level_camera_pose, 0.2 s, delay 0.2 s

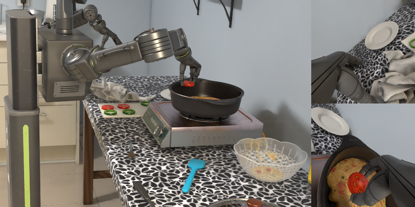R 149 467 1860, 0 100 1, 70 -1 72, 42, tips 13 11 104, 20 66 105, 6 66 105, -9 36 48, -18 35 44. L -194 456 2361, 0 100 0, -93 0 -37, 81, tips 13 10 103, 18 -89 104, 3 -90 105, -11 -90 102, -24 -88 86. Base. Camera 682, 1 29 96, 100 -5 0
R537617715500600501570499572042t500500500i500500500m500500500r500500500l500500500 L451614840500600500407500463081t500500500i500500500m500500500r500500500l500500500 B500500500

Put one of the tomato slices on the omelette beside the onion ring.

R539633712500600500575500566028t499508499i500498500m500496499
